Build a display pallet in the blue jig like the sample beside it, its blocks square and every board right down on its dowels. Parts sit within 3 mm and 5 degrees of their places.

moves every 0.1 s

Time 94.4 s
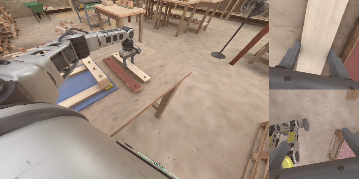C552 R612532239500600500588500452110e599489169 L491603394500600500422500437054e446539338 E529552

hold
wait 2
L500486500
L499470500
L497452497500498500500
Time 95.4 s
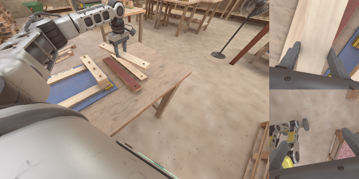C552 R612532239500600500588500452110e599489169 L478575385500600501440501420054e430529336 E529552

L446494462499472499500e438497471
L445500461499471500500
L445500461499470500500
L445501461499470500500
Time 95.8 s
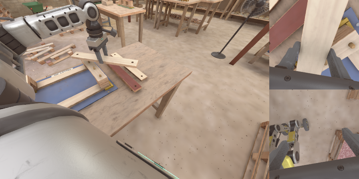C552 R612532239500600500588500452110e599489169 L454575369501600501481501402054e404528321 E529552

L445501461499470500500
L445500461499470500500
L445500461499471500500
L445500461499471500500
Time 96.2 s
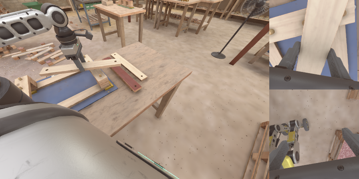C552 R612532239500600500588500452110e599489169 L430575352501600500525500403054e387525298 E529552

L446500462499471500500
L451500466499473501500e485497446
L459502471500478501500
L472509481500485500500
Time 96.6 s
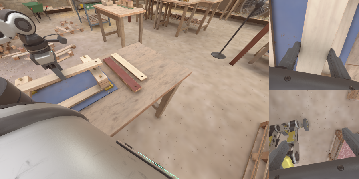C552 R612532239500600500588500452110e599489169 L410576338500600501559500419054e380524274 E529552

L484514489499492500500
L494510496499497500500
L499503499
hold
L500499500
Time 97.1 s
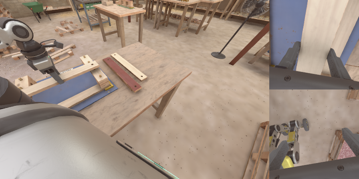C552 R612532239500600500588500452110e599489169 L407580336500600500563499422054e379523270 E529552

L500500500
L500504501
L500508501
L500511500
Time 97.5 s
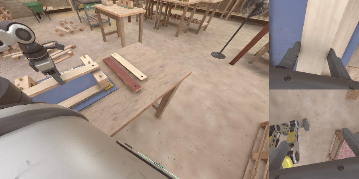C552 R612532239500600500588500452110e599489169 L407583336500600500563500422054e379523270 E529552

L500512500
L500508500
hold
L500501500500500500500
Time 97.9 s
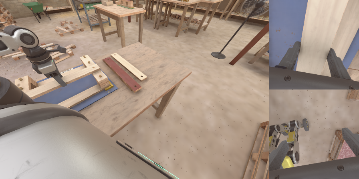C552 R612532239500600500588500452110e599489169 L407585336500600500563500422054e379523270 E529552

hold
L500501500500500500522
hold
hold
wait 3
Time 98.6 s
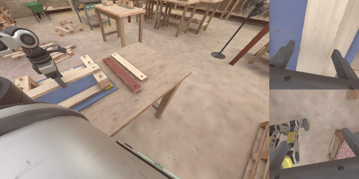C552 R612532239500600500588500452110e599489169 L407585336500600500563500422076e379523270 E529552

L503487502500498500500
L508476505500495500500
L520479514500487500500
L532487523500477500500e505507537
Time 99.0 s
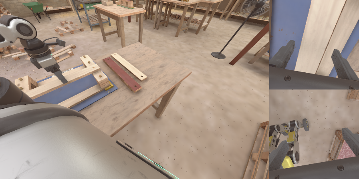C552 R612532239500600500588500452110e599489169 L412578339500600500570500429076e380523275 E529552

L542494531500470500500
L547497536500467500500
L550499537500465500500
L550500536500464500500
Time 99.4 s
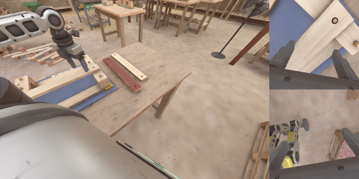C552 R612532239500600500588500452110e599489169 L432576354500600500595500469076e387525298 E529552

L550500536500464500500
L550500537501464500500
L551499537501464500500
L550500536501465499500
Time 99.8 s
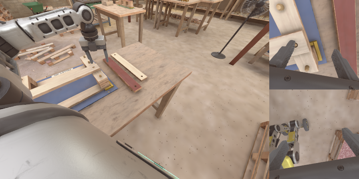C552 R612532239500600500588500452110e599489169 L454576370499600500597501523076e403529320 E529552

L545502532501468499500e542502533
L537505527501473500500e537499525
L524513518501482500500
L512520510501491500500
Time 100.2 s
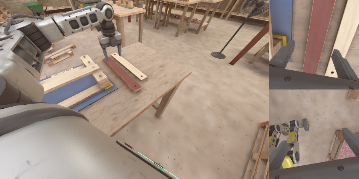C552 R612532239500600500588500452110e599489169 L470579381500600500581500559076e419529331 E529552

L503515504
hold
hold
hold
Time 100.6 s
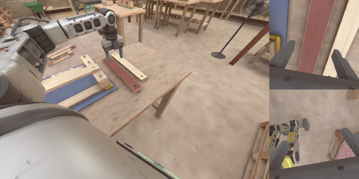C552 R612532239500600500588500452110e599489169 L471582382500600500579500561076e420531332 E529552

L505512493
L511524487
L512532484
L511535485
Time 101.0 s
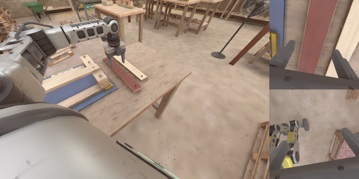C552 R612532239500600500588500452110e599489169 L474591378500600501579500561076e419534331 E529552

L507533491
L503526497
L500515500
hold
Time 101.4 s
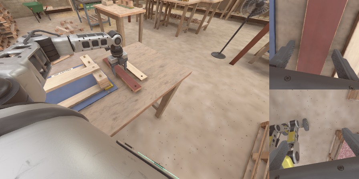C552 R612532239500600500588500452110e599489169 L476602375500600500579500561076e420538331 E529552

hold
hold
L500500500500500500468
hold
hold
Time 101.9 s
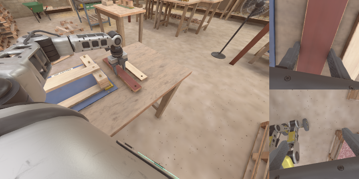C552 R612532239500600500588500452110e599489169 L476603376500600500579500561054e420538331 E529552

hold
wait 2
L500487500
L500472499
L497455497500502499500
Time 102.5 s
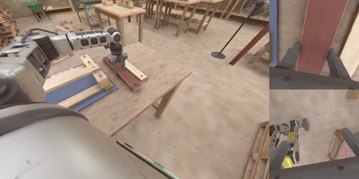C552 R612532239500600500588500452110e599489169 L476597375500600501579500561054e420536331 E529552

L493445493499506500500e489479496
L481450482500515500500
L469463469500524500500
L461480461499530500500
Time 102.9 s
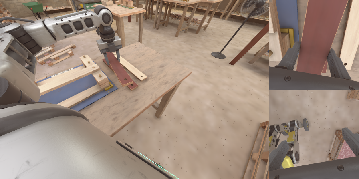C552 R612532239500600500588500452110e599489169 L468577368500600501591499542054e409529325 E529552

L458493458499533500500
L457499457500534500500
L457500457500534501500
L457500457499535501500
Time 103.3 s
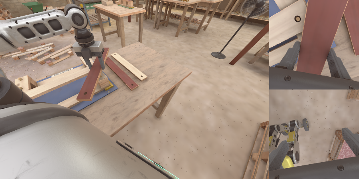C552 R612532239500600500588500452110e599489169 L450575349500600501600500492054e391526306 E529552

L457500457499535500500
L456500457499534500500e475495437
L457500457499533501500
L462501462500530500500
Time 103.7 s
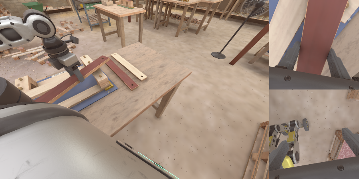C552 R612532239500600500588500452110e599489169 L431575331500600500582500443054e380524279 E529552

L468502467500525500500
L478508478499517501500
L487514488499510501500
L495511496
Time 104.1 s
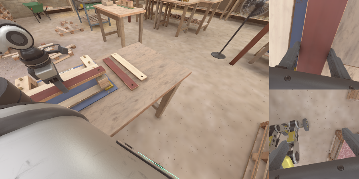C552 R612532239500600500588500452110e599489169 L421579320500600500563500423054e379522261 E529552

L499504498500501500500
L500500500
hold
hold
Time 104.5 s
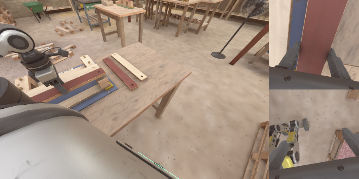C552 R612532239500600500588500452110e599489169 L420580320500600500563500422054e379522261 E529552

hold
L500504500
L500509500e500504501
L500512500
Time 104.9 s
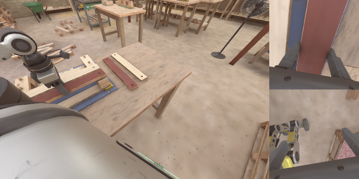C552 R612532239500600500588500452110e599489169 L420583320500600500563500422054e379523261 E529552

L501512501
L500507500
hold
L500501500
hold
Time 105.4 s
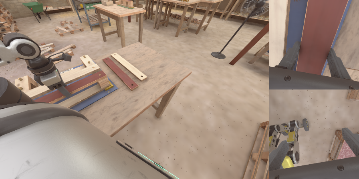C552 R612532239500600500588500452110e599489169 L420585320500600500563500422054e379523261 E529552

L500501500500500500522
hold
hold
hold
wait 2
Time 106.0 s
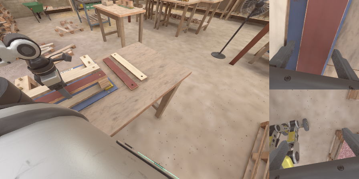C552 R612532239500600500588500452110e599489169 L420585320500600500563500422076e379523261 E529552

L502488502500501500500
L505477506500503500500
L515479515500509500500
L526486526500516500500
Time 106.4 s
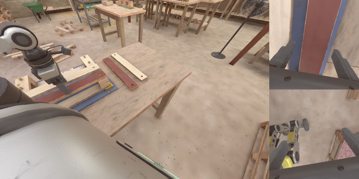C552 R612532239500600500588500452110e599489169 L423578324500600500557500418076e379523267 E529552

L535493536500522500500
L541498542500526500500
L543500544500527500500
L544500545500528500500
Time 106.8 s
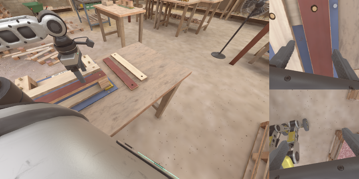C552 R612532239500600500588500452110e599489169 L440577341500600499524499403076e385525295 E529552

L544499545501528500500
L544499545501528500500
Re500500501 L544499545500528500500e541504548
L544500546501528500500
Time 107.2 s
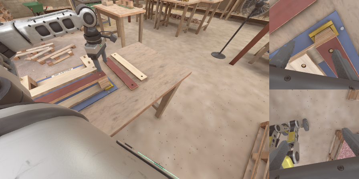C552 R612532239500600500588500452110e599489169 L460576360500600499481499402076e402528319 E529552

L544499546501527499500
L544500545501527499500
L543499546501528500500
L541500544501527500500
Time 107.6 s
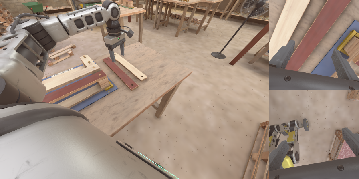C552 R612532239500600500588500452110e599489169 L479576380500600499443499418076e425529334 E529552

L535508538501522500500
L527517530502517500500
L515524518502511500500e524505504
L505525509501505499500
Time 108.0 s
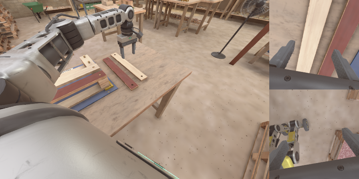C552 R612532239500600500588500452110e599489169 L492582392500600499423499436076e444530339 E529552

L500515504
L500505501
hold
L499500500
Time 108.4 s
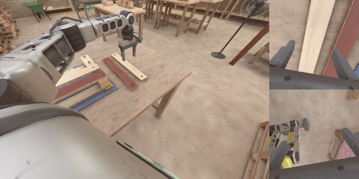C552 R612532239500600500588500452110e599489169 L492586393500600500422500437076e444532339 E529552

hold
hold
L495511507
L489524513
L487533515
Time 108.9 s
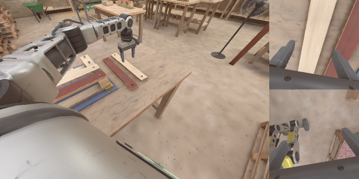C552 R612532239500600500588500452110e599489169 L490591396501600500422500437076e446534339 E529552

L488535514
L493532509
L497526504
L500515501
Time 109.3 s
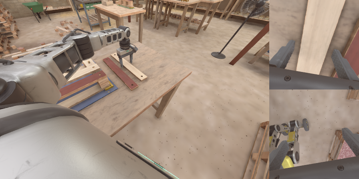C552 R612532239500600500588500452110e599489169 L486605400500600499422500437076e450540338 E529552

L500505500
hold
hold
L500500500500500501468
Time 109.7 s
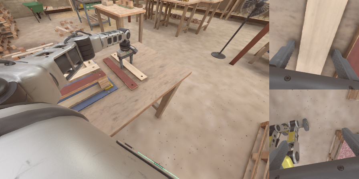C552 R612532239500600500588500452110e599489169 L486607400500600500422500437074e450541338 E529552

hold
hold
hold
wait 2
L500487500
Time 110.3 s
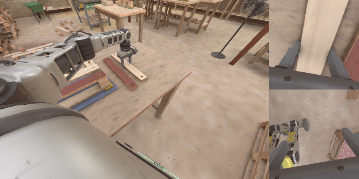C552 R612532239500600500588500452110e599489169 L486606400500600500422499437054e451541338 E529552

L500472500
L500456500
L496446498500498500500e486473501
L484445492500492500500
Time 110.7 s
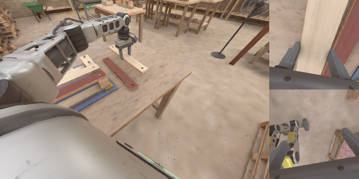C552 R612532239500600500588500452110e599489169 L485586399500600500424500435054e446532339 E529552

L470452484500485500500
L458470477500479499500
L449486473499475499500
L444496471499473500500
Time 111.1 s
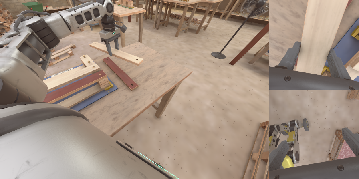C552 R612532239500600500588500452110e599489169 L465575389500600501449501414054e424528334 E529552

L444500470499473500500
L444501469499473500500
L444500470499472500500
L444500470500472500500
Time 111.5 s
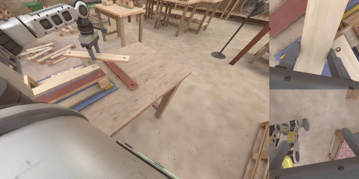C552 R612532239500600500588500452110e599489169 L441575376500600500489500401054e402528319 E529552

L444500470500473500500
L444500470499473500500
L444500471499473500500
L445499471500473500500
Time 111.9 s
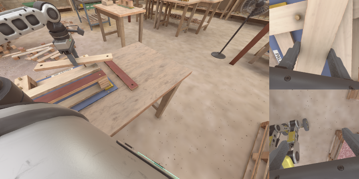C552 R612532239500600500588500452110e599489169 L416575363500600500530500405054e388525300 E529552

L446499471500474501500e481496458
L452500474499476500500e487499464
L460502479499480500500e491500471
L473509486500487501500
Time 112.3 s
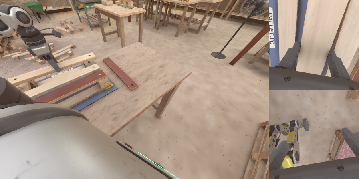C552 R612532239500600500588500452110e599489169 L397576353500600500560500420054e381525284 E529552

L486514493500494501500
L495510497500498500500
hold
L500499500500500500500
L500499500
